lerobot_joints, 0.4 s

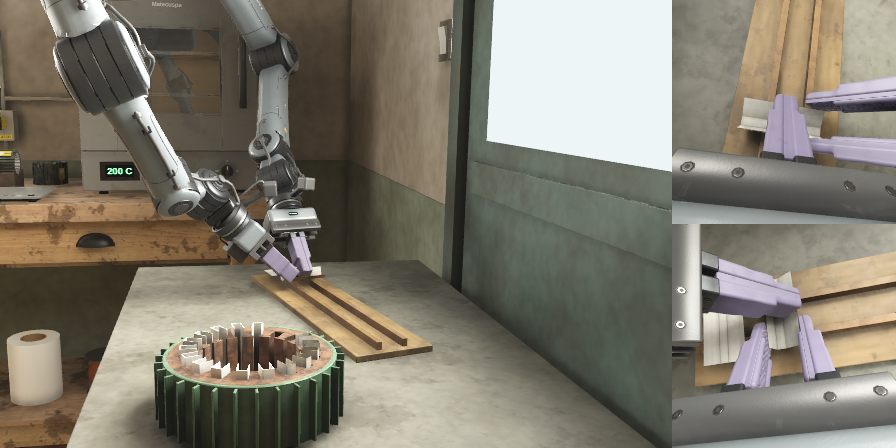R joints 33 10 -120 80 29 -42 -121, 291 116 42, 52 49 -70, 68 -73 0, 30. L joints 14 49 -85 95 13 -13 -141, 318 139 42, 49 -52 -70, -73 -69 0, 0. Torso joints 652. Base. Camera 785 -1033 353, -32 93 -18, 94 33 1
{"right_j1.pos": 33.5, "right_j2.pos": 10.2, "right_j3.pos": -119.7, "right_j4.pos": 80.1, "right_j5.pos": 28.7, "right_j6.pos": -41.7, "right_j7.pos": -120.7, "right_grip.pos": 32, "left_j1.pos": 14.2, "left_j2.pos": 49.2, "left_j3.pos": -85.2, "left_j4.pos": 95.4, "left_j5.pos": 13.1, "left_j6.pos": -13.0, "left_j7.pos": -141.3, "left_grip.pos": 0, "t1.pos": 651.8, "forward.pos": 0.0, "left.pos": 0.0, "turn_left.pos": 0.0}

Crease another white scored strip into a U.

{"right_j1.pos": 33.2, "right_j2.pos": 10.0, "right_j3.pos": -119.2, "right_j4.pos": 79.1, "right_j5.pos": 27.2, "right_j6.pos": -41.1, "right_j7.pos": -120.0, "right_grip.pos": 48, "left_j1.pos": 14.0, "left_j2.pos": 49.1, "left_j3.pos": -85.3, "left_j4.pos": 95.1, "left_j5.pos": 13.2, "left_j6.pos": -12.9, "left_j7.pos": -141.3, "left_grip.pos": 0, "t1.pos": 651.4, "forward.pos": 0.0, "left.pos": 0.0, "turn_left.pos": 0.0}
